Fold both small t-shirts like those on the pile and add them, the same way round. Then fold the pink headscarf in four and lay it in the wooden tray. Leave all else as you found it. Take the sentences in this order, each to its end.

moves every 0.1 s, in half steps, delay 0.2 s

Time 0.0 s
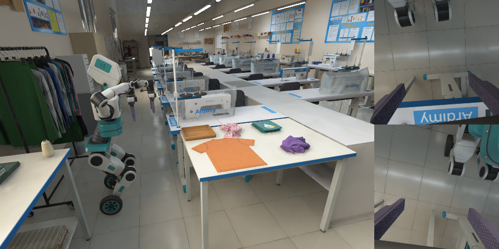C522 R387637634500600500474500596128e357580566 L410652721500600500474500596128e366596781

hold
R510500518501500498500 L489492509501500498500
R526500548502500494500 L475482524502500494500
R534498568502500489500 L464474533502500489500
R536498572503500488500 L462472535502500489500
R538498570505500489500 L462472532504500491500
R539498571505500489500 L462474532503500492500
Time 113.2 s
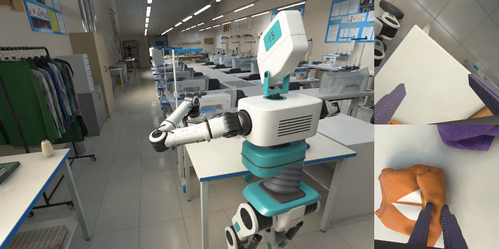C522 R631682570491593536523537410021e711605542 L512639530513597523412500548128e466603456

R502502489491500496511
R502502489491500496500
R502502489489500498510
R502502489491500499500
R504502491492500497511
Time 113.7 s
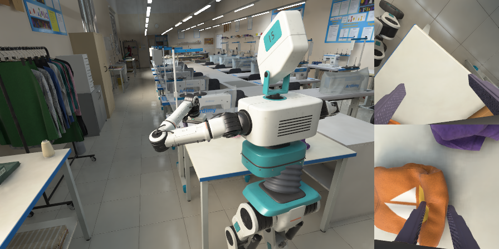C522 R632683567493596528524529407043e710604543 L512639530513597523412500548128e466603456

R504502491491500496500
R502502489491500499500
R502502494496500499500
hold
hold
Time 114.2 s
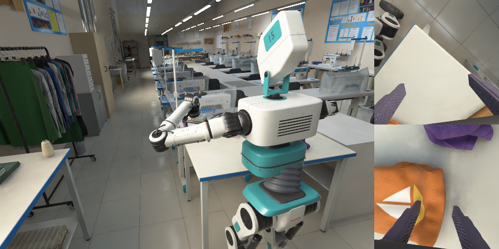C522 R633683564495598520524520405064e710604544 L512639530513597523412500548128e466603456

R500454500 L498500506500500500494e499492504
R500410500 L498500511500500500488e498486506
R500406500 L498500511e498482506
R500424500498498499500 L499500509500498500484e496478502
R498448499498486496500 L498500506498490499500e498484503
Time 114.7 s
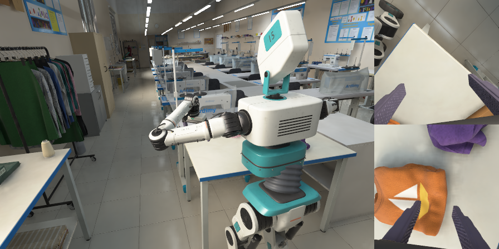C522 R633671564495598520524520405064e710600544 L512639531513597522412500548121e466602457

R495468497498472496500 L497500501496480499497
R491476496498466496500 L498502499493476500500
R489478495498466496500 L499502497493476500497
R486480493496466495500 L500502500496474499500
R481480492496464495497 L501502498496474499497
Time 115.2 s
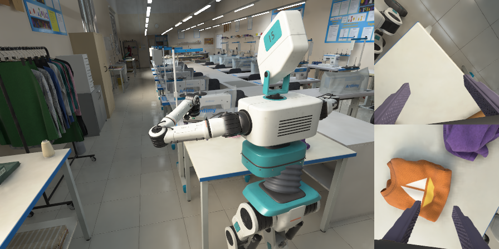C522 R632660563494598517541518411064e710595545 L511639532510597521407502537109e465599459

R477482492498464496500 L502502497493476500500
R475484491498466496500 L499502497493476500496
R472484489498466496500e473492523 L501504498496474499500
R470486487498464496500e467492524 L501504498496474499497
R468488486498464496500e466492526 L502504497493476500500
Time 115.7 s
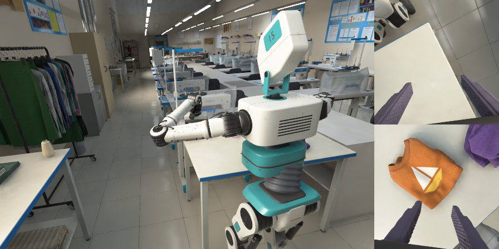C522 R625654561493599512572513431061e705594550 L511640531505598517401504510099e466600463

R466488487498466496500 L502504497493476500497
R466488487498466496500 L504502498494476498500e503498514
R466488487498466496500 L502502497494476498497e500486507
R465492484498466496500 L502504497496476499500e500482507
R462492485498464496497 L502506497494476501497e499484509
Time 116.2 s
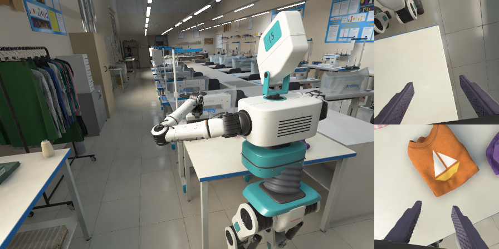C522 R616651557494600508591508459061e696592557 L512641531503599512401504486090e467601467

R464492486498464496500 L502504497493474500500
R464492486498466496500 L502502497494474498496
R464494486498466496500 L505504496494476498500e500492507
R464496486498464496500 L503504495494476498497e502486508
R466496487498464496500 L503504495496476499500
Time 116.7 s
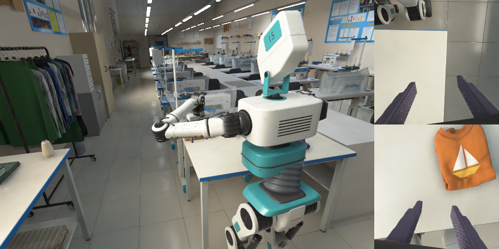C522 R606648553497600504600504492058e683591563 L513642530500600507407503462083e467598470

R467496488498466496500 L503504495494476501497
R470496487498466496500 L503504495493474500500e501488510
R472498489497466498500 L504502498494474498500e498480503
R471498490500464500500 L504502498496474495500
R471498490502464504500 L505502496498474492496
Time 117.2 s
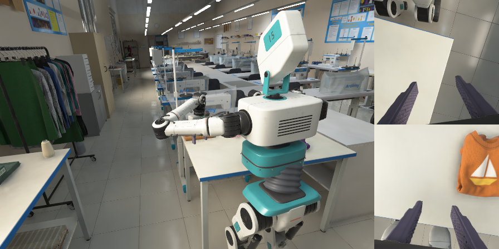C522 R598647550500600501597500522058e670590566 L514643528500600501418500443077e467596472

R471498490504466505500 L506504494498474489500
R471498490504466505500 L508502496499474487500
R469498492502466504500 L507502497499474490500
R471498490502464504500 L507502497499474490497
R471498490504464505500 L506502494498472489500
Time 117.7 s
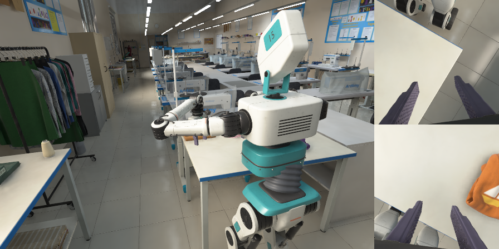C522 R590647547497600502584501554058e663590567 L515643527508600499435504424073e466595469

R471498490504466505500 L506502494498472489500
R471500490502466504500 L506502494499474490500
R471500490502464504500 L506502494499474490496
R471498490504466505500 L506502494498474489500
R471498490504466505497 L508502496498474489500
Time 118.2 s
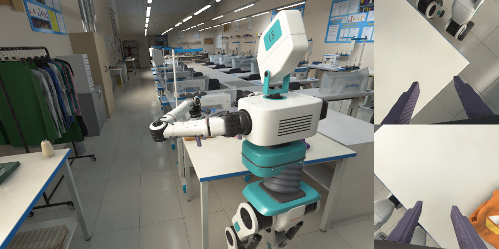C522 R582646544493600503561502579058e656590568 L517644526517599501458509410070e465595464

R471498490502464504497 L508502496499472490500
R472500489502464504500 L507502493499472490497
R472500489504466505500 L507502493498474489500
R471500490504466505500 L506502494498474489500
R471498490504466505500 L506502494498474489500
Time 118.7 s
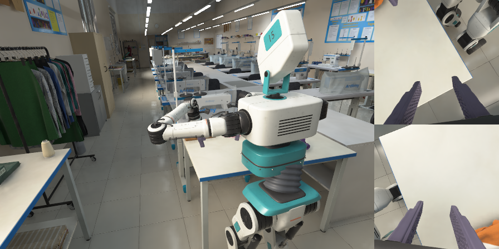C522 R573646541487599503528501596055e651590567 L519645524527596506486510402063e465594457

R472498489502466504500 L507502493499474490496
R472500489502464504500 L506502494499472490500
R471500490504464505500 L504502493498472489500
R471500490504466505500 L504502493498474489500
R472498489502466504500 L507502493499474490496
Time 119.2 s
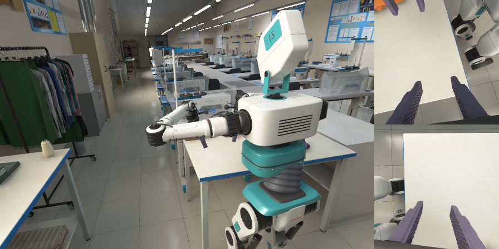C522 R566646538483599501498499600055e645591567 L521645523533594512510509401059e464593449

R470498487502464504500 L507502493499474490500
R473500490504468505500 L504502493498474489500
R484500495503480502500 L502500497
L501500498499496497500
R500500500 L500500500500500500500
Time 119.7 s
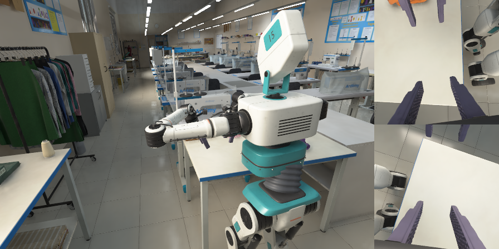C522 R557646535480598498464495593055e640591566 L522646521539590520537505407055e465589439

L500500500
hold
B500500497
B499500490
B498500483
B496500477
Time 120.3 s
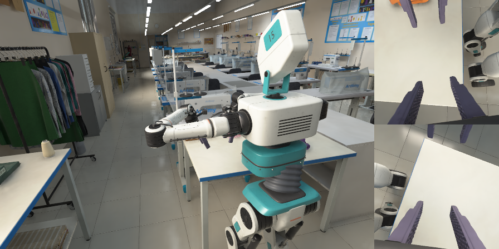C522 R557646535480598498463494593055e639591566 L522646521539590520538505407055e465589439

B495500471
B494500464
L502500501 B494500458
R502500501 B493501452
B492501446
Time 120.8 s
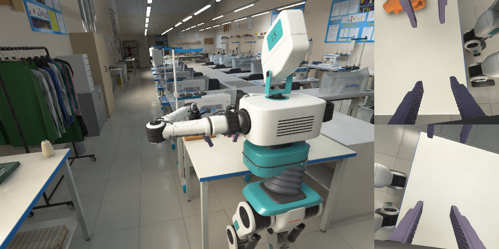C522 R564646537479598499471495595055e650591559 L528646526540590517529505405055e465589451

B491500441
B490500437
B489501433
B489501429
L500500500 B489501426
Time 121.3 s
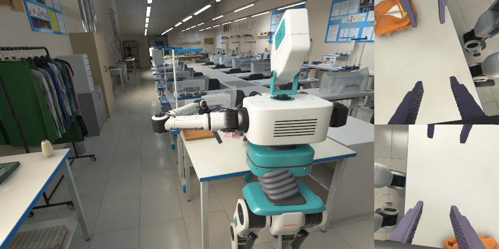C522 R584646539480598504493495600055e672591542 L547646536543590507507505400055e467589476

B488501423
B488501421
R500500500500502500500 B488501419
B487501418
B487501417
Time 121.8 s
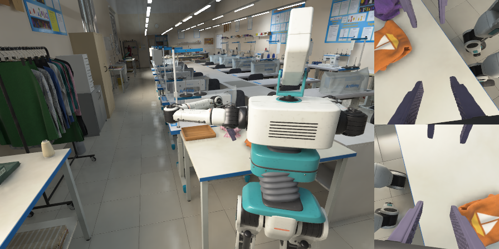C522 R609646535482598510522495597055e694591513 L572646543543590494478505403055e478589508

B487501417
B487501418
B488501419
B488501420
B488500422
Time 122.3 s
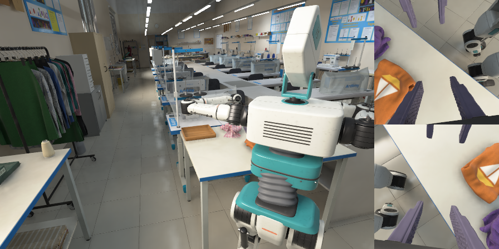C522 R631646524485598515550495587055e707591474 L598646542540590482451505413055e501589538

B488500425
B489501429
B490501433
B490501436
B491500441
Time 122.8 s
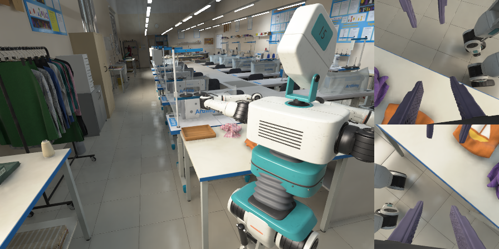C522 R651646504491598519575495566055e708591437 L626646532532590470426505433055e530589558

B492500446
B493500451
B493501457
B494501463
B495500469
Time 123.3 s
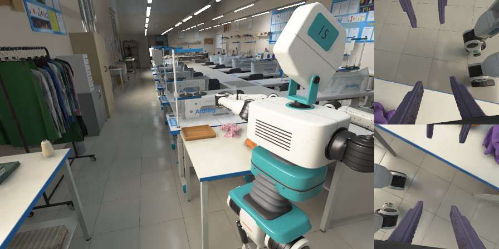C522 R660646489495598520587495549055e702591409 L642646521525590465414505450055e554589566

R499500502500498500500 L499500502 B496500476
B497500483
B499500489
hold
L500500500 B506500500
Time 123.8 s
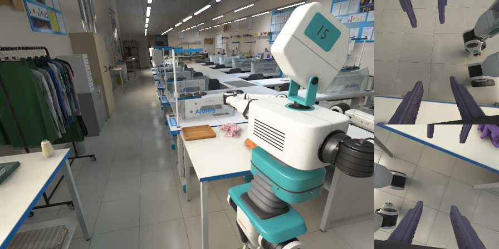C522 R664646478497598521592495539055e696591397 L649646513521590462408505461055e566589569

B516500501
B527500500
B538500500
B547500500
B554500500
